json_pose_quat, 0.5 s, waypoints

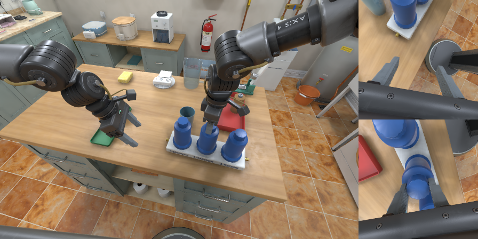R 498 -78 184, 0 0 -100, -95 33 0, 41. L 430 183 202, 5 -42 -91, -99 -13 0, 74. Base. Head 5 49. Camera 130 7 635, 65 6 -75, 9 -100 0
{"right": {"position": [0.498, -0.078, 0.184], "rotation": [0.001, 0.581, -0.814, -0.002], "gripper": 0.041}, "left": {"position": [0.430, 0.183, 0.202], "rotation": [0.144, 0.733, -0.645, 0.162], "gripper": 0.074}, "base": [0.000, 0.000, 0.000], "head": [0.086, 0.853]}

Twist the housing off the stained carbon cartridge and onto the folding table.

{"right": {"position": [0.497, -0.080, 0.189], "rotation": [0.001, 0.945, -0.326, 0.003], "gripper": 0.030}, "left": {"position": [0.428, 0.183, 0.202], "rotation": [0.144, 0.734, -0.644, 0.162]}}
